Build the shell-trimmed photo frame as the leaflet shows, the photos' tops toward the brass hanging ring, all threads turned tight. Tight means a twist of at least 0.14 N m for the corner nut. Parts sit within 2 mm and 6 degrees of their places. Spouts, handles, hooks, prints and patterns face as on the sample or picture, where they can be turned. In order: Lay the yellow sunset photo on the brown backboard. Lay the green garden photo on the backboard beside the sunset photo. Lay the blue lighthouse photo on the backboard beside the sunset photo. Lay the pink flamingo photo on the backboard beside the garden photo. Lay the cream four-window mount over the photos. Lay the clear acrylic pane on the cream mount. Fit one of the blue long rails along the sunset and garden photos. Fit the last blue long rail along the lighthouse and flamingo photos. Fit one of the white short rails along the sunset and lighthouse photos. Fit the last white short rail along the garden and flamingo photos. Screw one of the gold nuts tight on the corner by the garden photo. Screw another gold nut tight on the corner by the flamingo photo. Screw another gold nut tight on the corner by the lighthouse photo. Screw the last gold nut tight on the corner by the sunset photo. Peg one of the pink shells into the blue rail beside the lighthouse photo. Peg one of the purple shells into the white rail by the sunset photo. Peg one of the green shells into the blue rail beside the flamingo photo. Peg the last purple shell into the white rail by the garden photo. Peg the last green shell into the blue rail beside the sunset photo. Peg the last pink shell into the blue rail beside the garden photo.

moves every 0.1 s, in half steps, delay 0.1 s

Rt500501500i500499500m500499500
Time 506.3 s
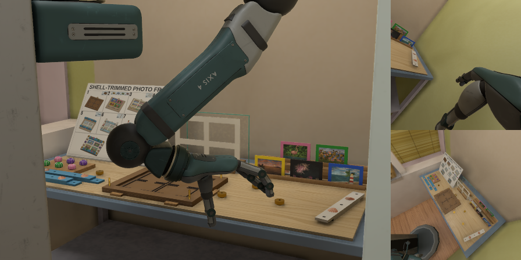C511 R518572452546588512587453512096t515488623i521606624m504606625e531476450

R529488507t500512501i500488501m500488500
R570472518500498500500t500512501i500486501
R565456529497494506500t500514501i500487500m500488500
R516448533495488514500t500512500i500489500m500488500
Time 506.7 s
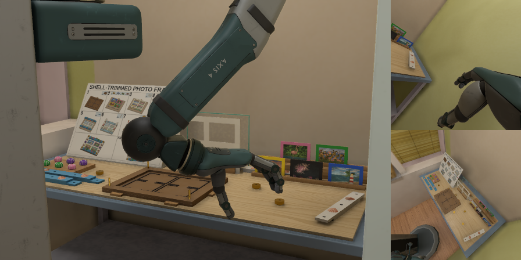C511 R527569454546588512587453513080t515499624i521593625m504595625e532469451

R474448538493482523500t500512500i500488500m500488500
R460454545489478530500t500512500i500488500m500488500
R479460556487476532500t500511500i500488500m500488500
R506462568485476532500t500510500i500488500m500488500
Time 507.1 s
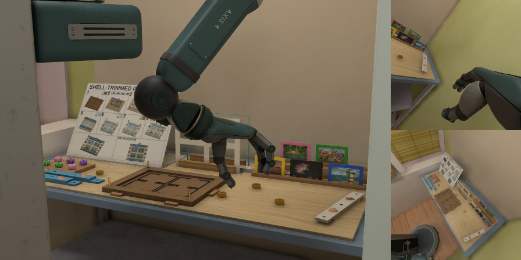C511 R522558464525596511592473529046t515516625i521576625m504578625e528440462

R516464569485476532500t500509500i500489500m500488500
R505464561485478529500t500510500i500495500m500495500
R491470546487482523500t500503500i500497500m500495500
R489480530490488518500t500504500
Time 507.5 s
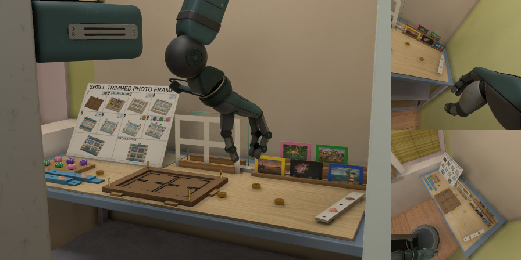C511 R522551476505600502589494545026t515526625i521566626m504568626e515415468

R492490517495494512500t500504499i500496499m500497499
Rt501512497i500492498m500496498
Rt500501500i500501500m500499500
Rm500501501
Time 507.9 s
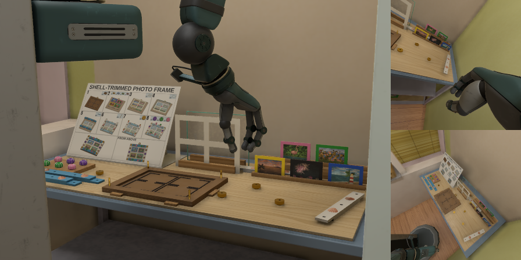C511 R521550478500600500588500547014t516533623i521561624m504564624e512411469

Ri500504501
B500500504
B500500512
B500500518
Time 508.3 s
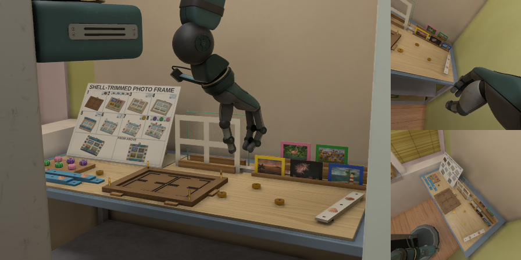C511 R520550479500600500588500548021t515529624i521565625m504565625e511411470

B500500514
B506500505
B517500500
B532500499
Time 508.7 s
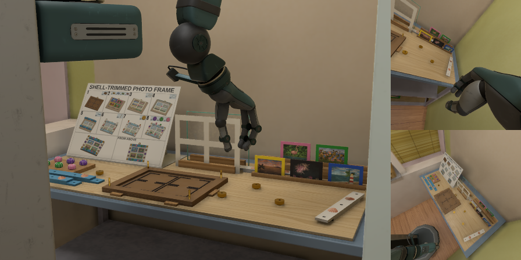C511 R520550482500600500586499550021t515529624i521565625m504565625e512411473

B545500499
B556500499
B562500499
B564500499
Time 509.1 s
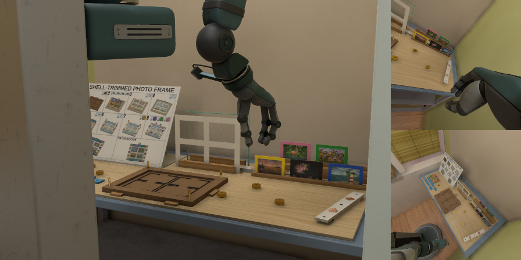C511 R536550498500600500586500550021t515529624i521565625m504565625e527411488

B562500499
B556500499
B547500499
B534500500
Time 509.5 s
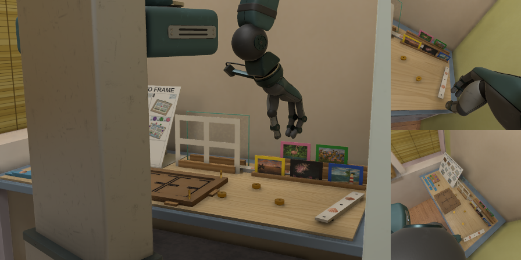C511 R553550514500600500587500550021t515529624i521565625m504565625e544411505

B520500500
B507500503
B500500514
B499500531
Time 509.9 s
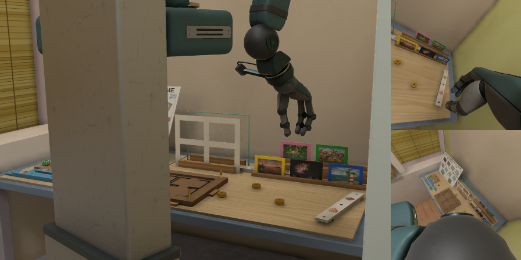C511 R557550518500600500586500550021t515529624i521565625m504565625e548411508

B500500548
R500500503 B500500560
R499500501 B500500569
R497498500500498500500 B500500572
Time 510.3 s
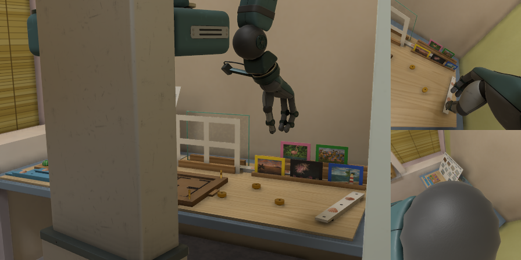C511 R546550531500600500577500564021t515529624i521565625m504565625e538411520

R499500499 B500500571
B500500565
B500500555
B500500542
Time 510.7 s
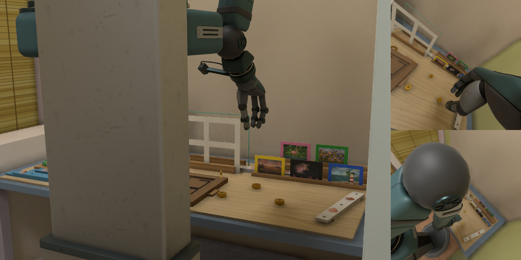C511 R531550543500600500563500578021t515529624i521565625m504565625e526411531

B500500525
hold
R503500500500502500500
hold
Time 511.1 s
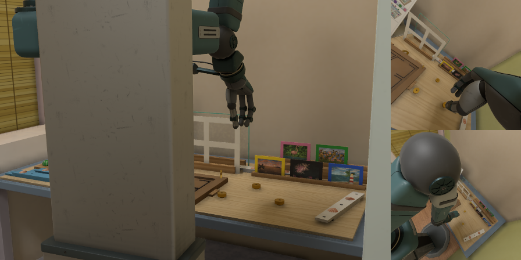C511 R527550545500600500559500581021t515529624i521565625m504565625e523411533

R500500500500500500500
hold
R500500500
hold
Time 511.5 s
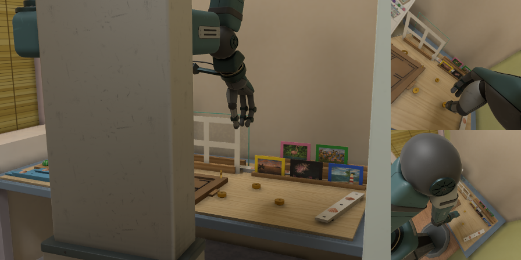C511 R528550545500600500560500580021t515529624i521565625m504565625e523411533

hold
hold
hold
R500506500e500506500
R500520500e500520500
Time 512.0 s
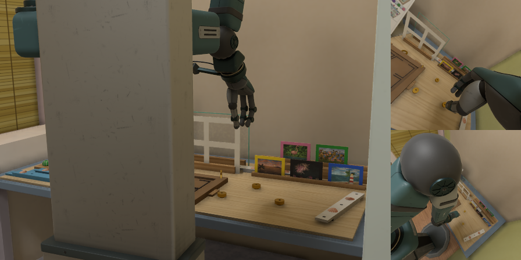C511 R528550545500600500560500580021t515529624i521565625m504565625e523411533

R500538500e501538501
R500552500e504552504
R500554500e504554504
R500548500e501548501
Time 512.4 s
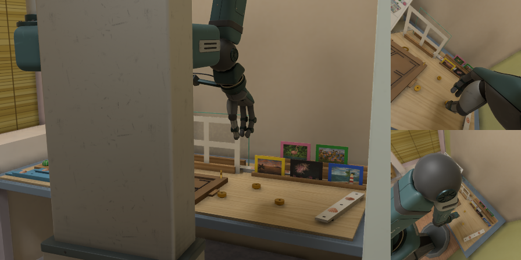C511 R528560545500600500560500580021t515529624i521565625m504565625e524421534

R500546500e500546500
R500546500e500546500
R500544500e500544500
R500534500e497534494
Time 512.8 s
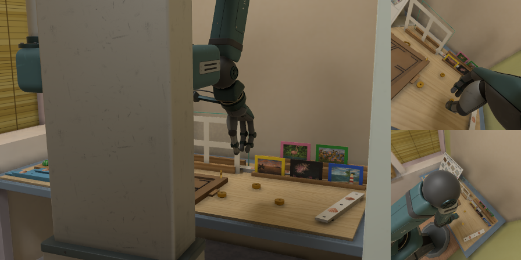C511 R528569545500600500560500580021t515529624i521565625m504565625e524428534

R500520500e494518492
R500506500
hold
hold
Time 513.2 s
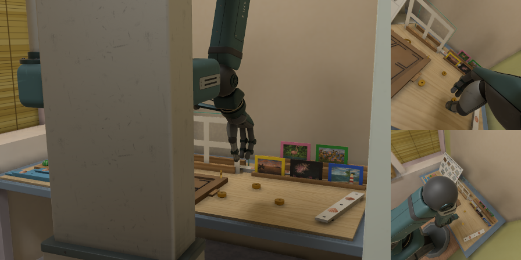C511 R528572545500600500560500580021t515529624i521565625m504565625e523433533

hold
R509502519500498500500
R521506546500496500500
R535510577500494500500
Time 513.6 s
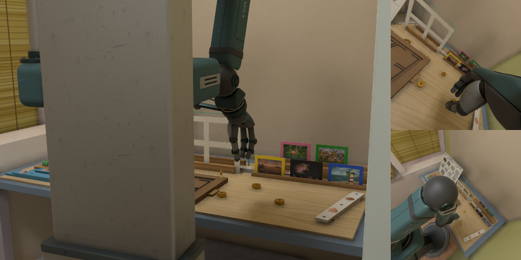C511 R529572548500600500559500581021t515529624i521565625m504565625e523433533

R546514601500494500500
R553514615500492500500
R554514622500492500500
R556514623500494500500
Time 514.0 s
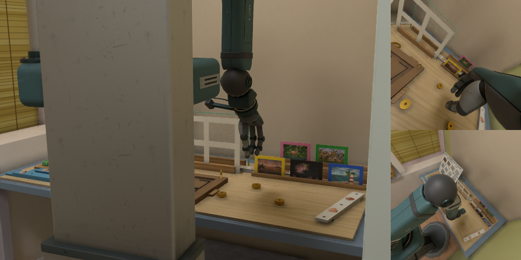C511 R539575569500600499555501584021t515529624i521565625m504565625e521434535

R556516623501494499500
R557516624501494499500
R556516623501494499500
R554514619
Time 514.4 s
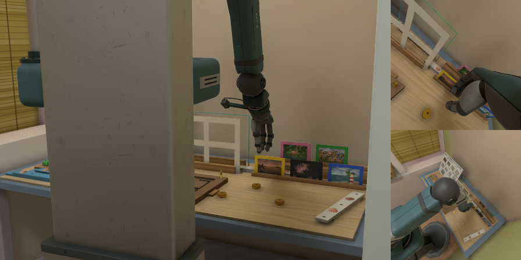C511 R550578594501600499552501586021t515529624i521565625m504565625e521442541

R547518607501496499500
R532528572
R516538533
R505528510
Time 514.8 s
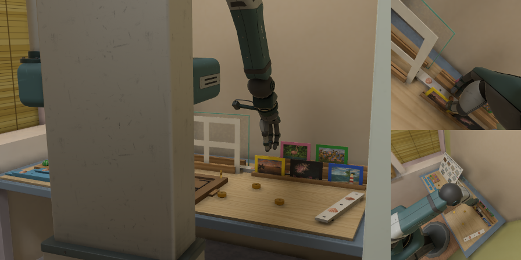C511 R559584613501600498550501587021t515529624i521565625m504565625e523457546

hold
hold
hold
R499512499
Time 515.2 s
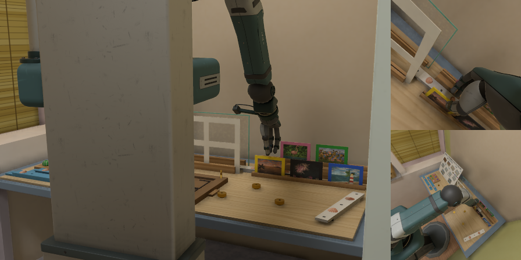C511 R559586613501600499550500587021t515529624i521565625m504565625e523459547

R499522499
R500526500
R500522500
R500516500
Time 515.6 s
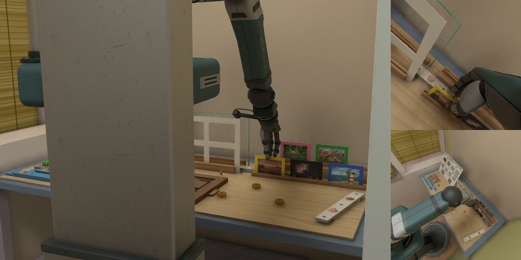C511 R559590613501600499550500587021t515529624i521565625m504565625e524463547

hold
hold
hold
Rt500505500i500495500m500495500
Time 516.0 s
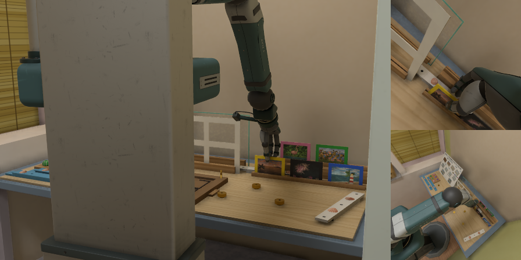C511 R559591614501600499550500587021t515529624i521565625m504565625e524463548

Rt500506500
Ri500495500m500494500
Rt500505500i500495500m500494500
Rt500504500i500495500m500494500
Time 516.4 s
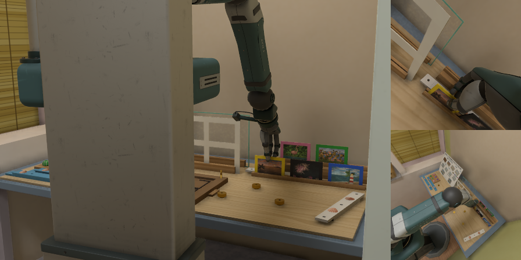C511 R559591614501600499550500587009t515535624i521559626m504559626e524463548

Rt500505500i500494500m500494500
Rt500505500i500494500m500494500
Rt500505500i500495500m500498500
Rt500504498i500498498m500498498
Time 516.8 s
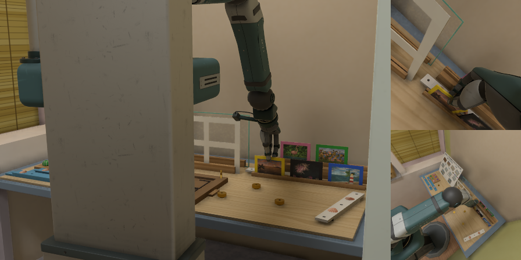C511 R559591614501600499550500587000t515538625i521554626m504554626e524463548

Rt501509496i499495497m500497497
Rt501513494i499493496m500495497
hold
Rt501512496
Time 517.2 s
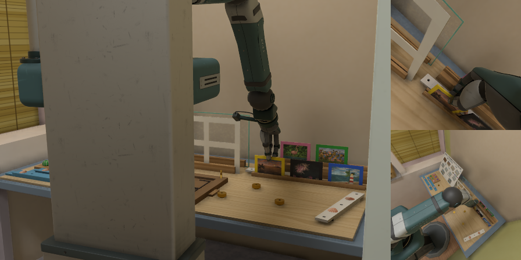C511 R559591614501600499550500587000t515540624i521553625m504554625e524463548

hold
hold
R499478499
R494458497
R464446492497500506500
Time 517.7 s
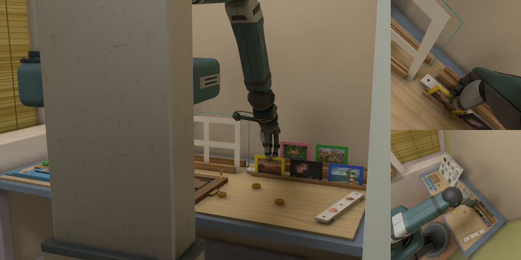C511 R559588613501600499550500587000t515540624i521553625m504554625e523459547

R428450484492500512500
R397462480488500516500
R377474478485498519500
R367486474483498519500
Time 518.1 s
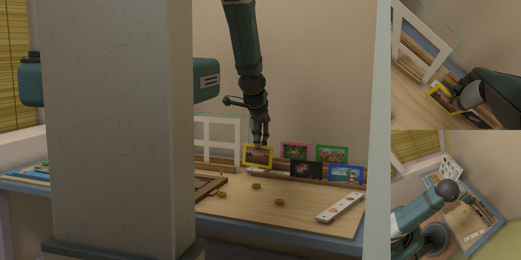C511 R543579610493600494549509587000t515540624i521553625m504553625e515447547

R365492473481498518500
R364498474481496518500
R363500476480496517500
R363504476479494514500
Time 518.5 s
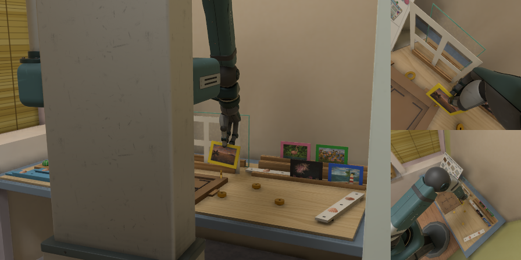C511 R516578604481596482545525586000t515540624i521553625m504553625e502441549

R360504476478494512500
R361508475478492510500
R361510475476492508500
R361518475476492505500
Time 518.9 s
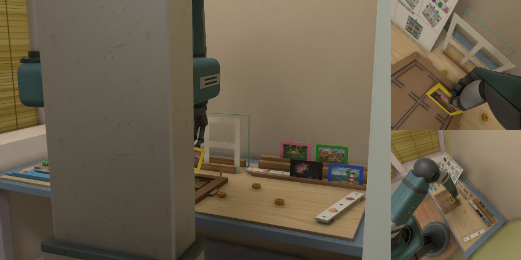C511 R488579598475591466538541583000t515540624i521553625m504553625e487441551

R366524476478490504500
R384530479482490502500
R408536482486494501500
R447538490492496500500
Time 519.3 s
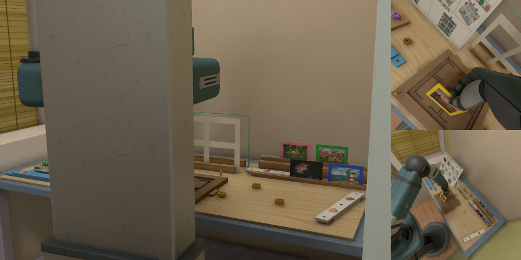C511 R462584593475584452532554578000t515540624i521553625m504553625e472447554

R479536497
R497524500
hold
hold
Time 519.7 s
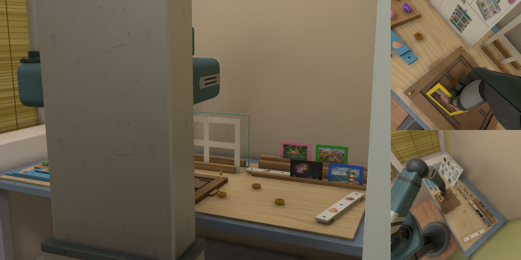C511 R458590592476583449531556577000t515540624i521553625m504553625e470451555

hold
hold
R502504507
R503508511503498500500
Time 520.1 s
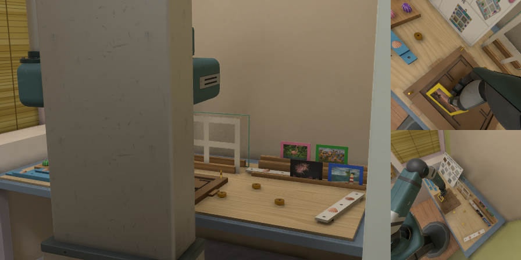C511 R458590592476583449531556577000t515540624i521553625m504553625e470452556

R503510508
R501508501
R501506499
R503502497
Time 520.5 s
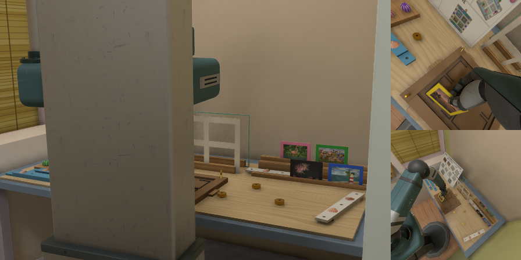C511 R458592593476583450530555578000t515540624i521553625m504553625e470453556

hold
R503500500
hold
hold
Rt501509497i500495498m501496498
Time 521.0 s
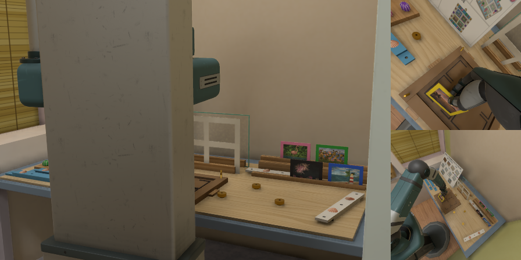C511 R459592593476583450530555578000t515540624i521553625m504553625e471453556

Rt500503499i500498499m500499499
Rt500499500i500501500m500501500
Rt500497500i500503500m500503500
Rt500495500i500505500m500505500
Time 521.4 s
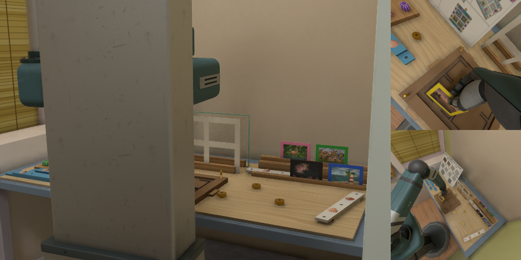C511 R459592593476583450530555578001t515538624i521555625m504555625e471453556

hold
Rm500504500
Ri500502500
hold
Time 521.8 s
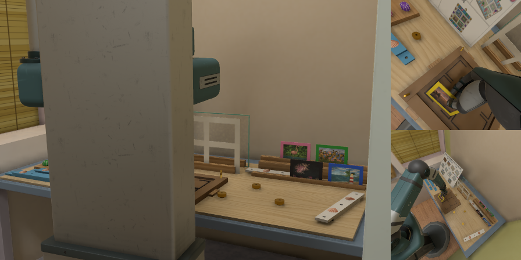C511 R459592593476583450530555578010t515534624i521559625m504560625e471453556

hold
R501500501
R505502510497504500500t500499500
R509506519494510500500
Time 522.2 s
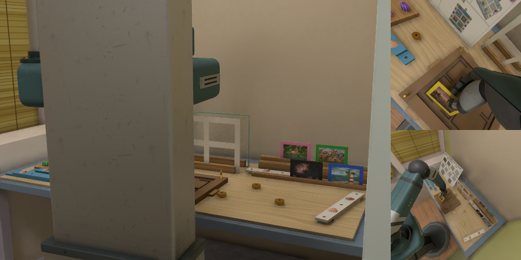C511 R459592594476583450531556577011t515534624i521560625m504560625e471454556

R511518526490512499500
R510530522490512499500
R506540514
R503542506
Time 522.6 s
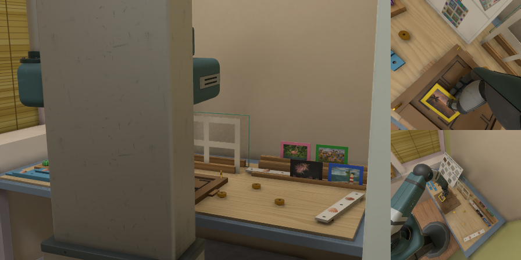C511 R461597598472580447537560571012t515533624i521560625m504561625e472462559

R503532503500502500500
R504516504
R505498507
R503484508
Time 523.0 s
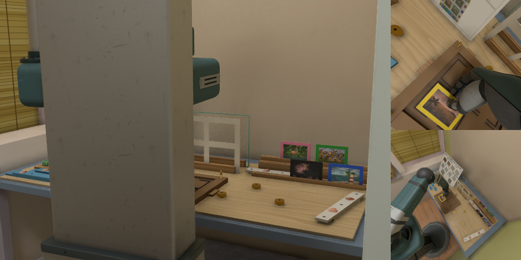C511 R461601599472580447537560571012t515533624i521560625m504560625e473466559

R503472508
R503466506
R503476503
R501490501
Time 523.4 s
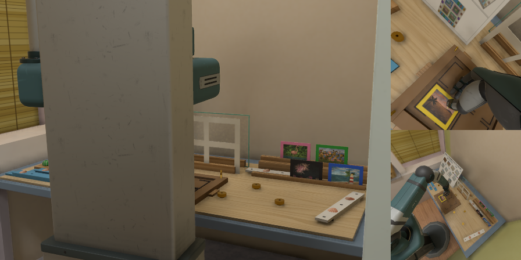C511 R462596600472580447537560571012t515533624i521560625m504560625e473463559

hold
hold
R503476500500502500500t500495500i500505500m500505500
R511454499
